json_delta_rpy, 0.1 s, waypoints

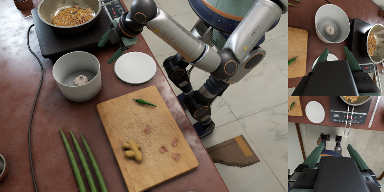R 341 -69 347, 0 0 -100, 0 -100 0, 80. L 574 134 141, 41 -34 -84, 18 -88 44, 52. Camera 687 719 740, -22 -52 -82, -93 36 2

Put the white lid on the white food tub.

{"right": {"position": {"x": -0.1, "y": 0.1, "z": 0.1}}, "left": {"position": {"x": -23.3, "y": 1.2, "z": -3.5}, "rotation": {"roll": -6.9, "pitch": 1.0, "yaw": 5.4}, "grip": 0.60}}
